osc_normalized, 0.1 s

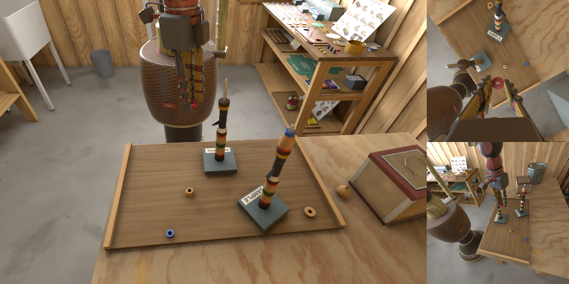R 579 210 330, 2 6 -100, 98 -20 1, 30. Camera 1018 332 622, -72 -10 -69, -18 98 4

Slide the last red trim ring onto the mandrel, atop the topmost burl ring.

[-0.091, 0.071, 0.083, -0.002, -0.001, 0.018, 0.61]
